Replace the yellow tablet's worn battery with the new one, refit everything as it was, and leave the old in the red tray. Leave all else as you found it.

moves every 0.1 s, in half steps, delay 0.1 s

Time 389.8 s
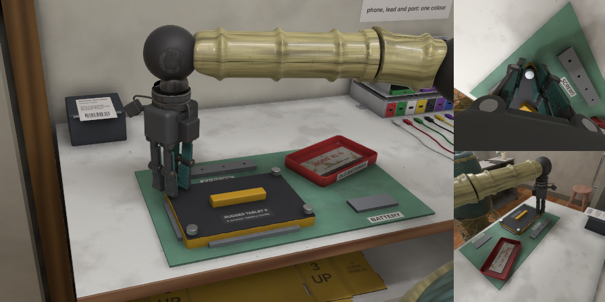C528 R484617436500600500543500590024e604563440

R501500498500398500500e496522505
R500500500500400500500e501520504
R500500500500400500500e499520504
R500500500500400500500e499520504
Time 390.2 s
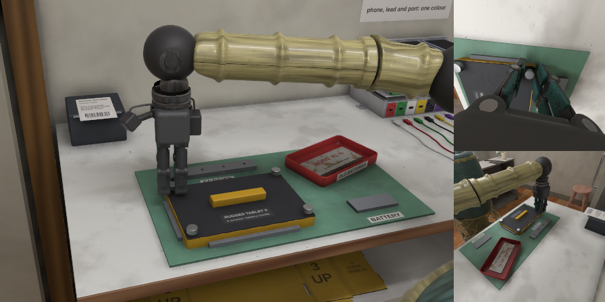C528 R484617436500600500467500594024e603568441

R498500499500402500500e499518504
R498498499502402501500e497516503
R501500498502402501500e497518503
R501502498500402500500
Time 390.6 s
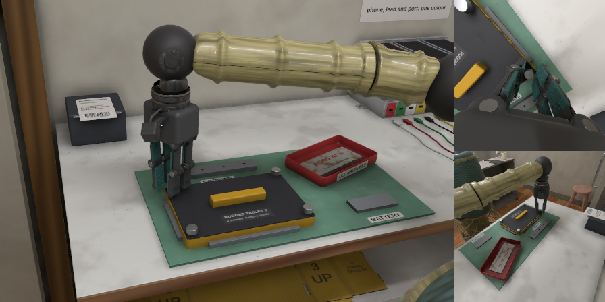C528 R484617436500600500411500546024e603572442

R500500500500402500500e501516503
R500498500500402500500e497520503
R500500500500400500500e495518503
R498500499500400500500
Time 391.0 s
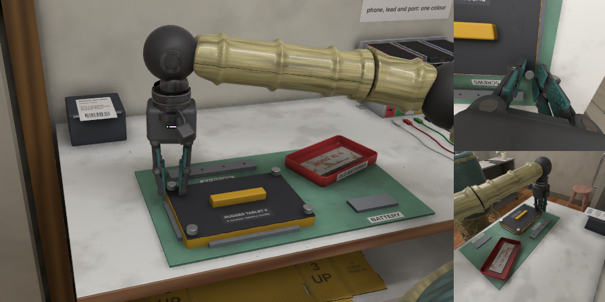C528 R484617437500600500404500472024e602575443

R499500497500402500500e497512501
R500498500500402500500e499516502
R500500500500400500500e499516502
R500500500500408500483
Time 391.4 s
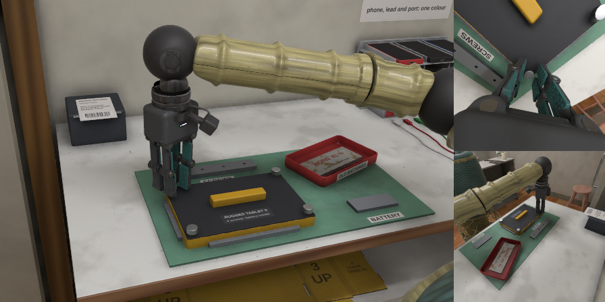C528 R484617436500600500450500413024e602578443

R500502500500444500500e497510501
R500500500500488500500
R500500500500538500500
R499498497500578500500e503488499
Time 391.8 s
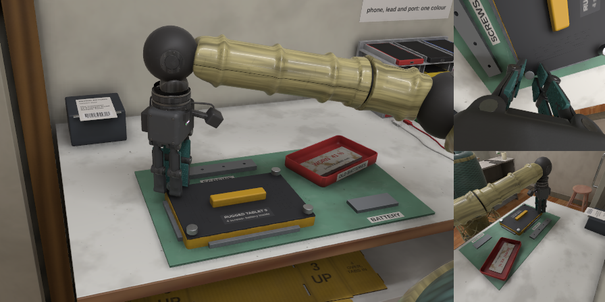C528 R484617437500600500460500408022e602578443

R499498497500596500500e504492499
R500500500500600500500e503490499
R500500500500600500500e503488499
R500500500500598500500e501486498
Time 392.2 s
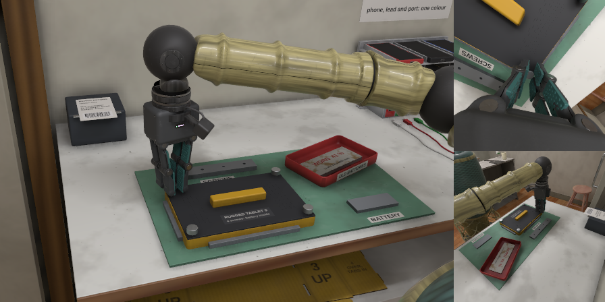C528 R484617436500600500408500460013e602576443

R500500500500598500500e501486498
R500500500500600500500e501488498
R500500500500600500500
R500500500500598500500e503482497
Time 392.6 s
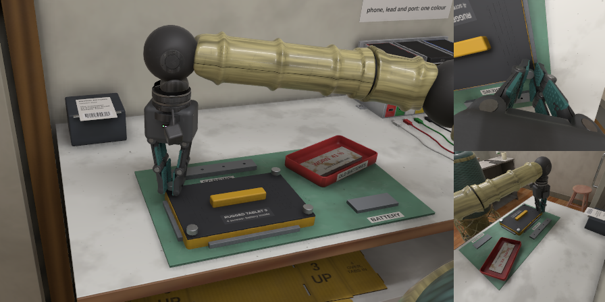C528 R484617436500600500406500534013e603572442

R500500500500598500500e501488498
R500500500498600499500e497484497
R500500500498600499500e501480496
R500500500500598500500e501482496
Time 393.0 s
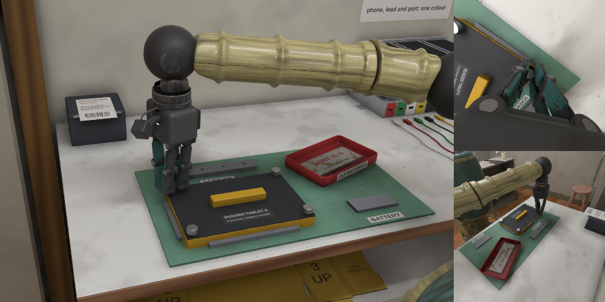C528 R484617436500600500456500590013e603568442

R500500500501598498500e499482496
R500500500500600500500e499482496
R500500500500600500500
R500500500500598500500e499478496
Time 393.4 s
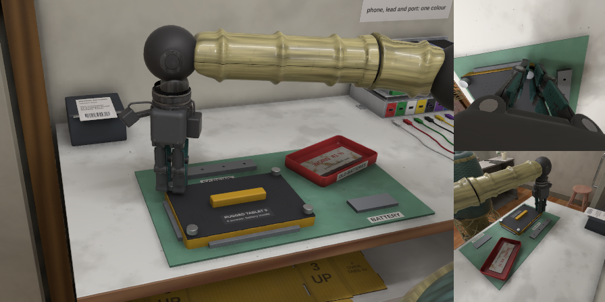C528 R484617436500600500530500595013e604563440

R500502500498598499500e501484496
R500502500498600499500e497480495
R500502500501602498500e498476493
R500502500501602498500e498476493
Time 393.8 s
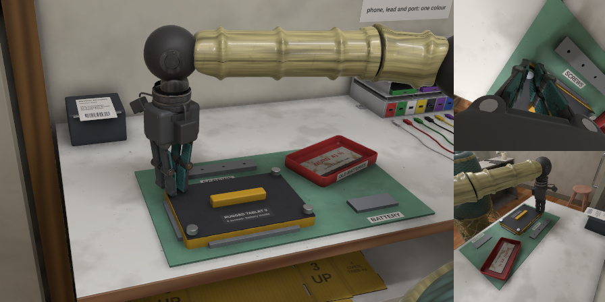C528 R484617436500600500588500548013e604559439

R500502500500604500500e498476493
R500502500498604499500e499472491
R500502500498604499500e497472491
R500502500501604498500e497474491
